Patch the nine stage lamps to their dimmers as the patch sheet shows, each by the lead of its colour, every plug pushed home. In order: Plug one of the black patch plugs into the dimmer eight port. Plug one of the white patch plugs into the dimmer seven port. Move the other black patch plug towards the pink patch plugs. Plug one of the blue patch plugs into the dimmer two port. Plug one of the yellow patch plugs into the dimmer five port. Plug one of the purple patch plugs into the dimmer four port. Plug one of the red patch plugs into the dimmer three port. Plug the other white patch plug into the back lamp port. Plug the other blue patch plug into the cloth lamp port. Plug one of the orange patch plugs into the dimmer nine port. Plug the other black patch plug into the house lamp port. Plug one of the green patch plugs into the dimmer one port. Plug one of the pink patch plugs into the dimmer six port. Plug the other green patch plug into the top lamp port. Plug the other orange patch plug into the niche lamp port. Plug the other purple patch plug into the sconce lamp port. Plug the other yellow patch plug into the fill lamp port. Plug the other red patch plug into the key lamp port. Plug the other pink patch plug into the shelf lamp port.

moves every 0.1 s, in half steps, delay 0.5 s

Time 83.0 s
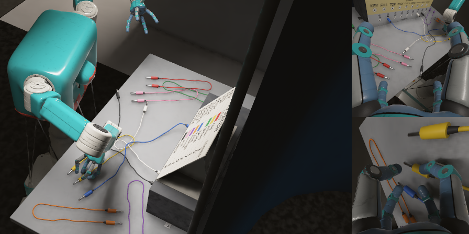C548 R451872486454571447586550491040t500473623i527500623m500527623r474500623e467783464 L498804659527539412467418454126t500573623i573500623m500427623r427500623e415765724

R499498502t500512500i490500501m500489501r512500500
R499498506i489500500m500489500r512500500
R499500506t500511500i488500500m500488500r512500500
Rt500503498i494500497m500493497r506500497
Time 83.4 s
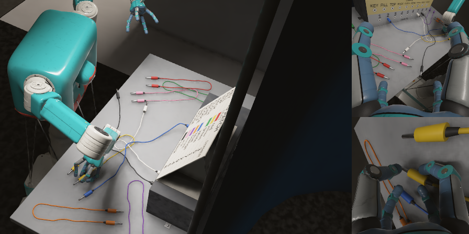C548 R450873486454571447586550491039t500473623i526500622m500526623r474500623e467784464 L497804659527539412467418454126t500573623i573500623m500427623r427500623e415765724

Rt500506495i486500491m500485491r512500492
Rt500511492i478500485m500477485r517500487
Rt500511493i476500485m500477485r516500489
Rr510500494
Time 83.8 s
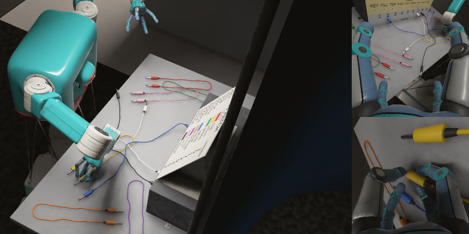C548 R450874487454571447586550491020t500485623i518500624m500518624r484500624e468784465 L497804659527539412467418454126t500573623i573500623m500427623r427500623e415765724

Rr508500495
hold
Rr508500495
hold
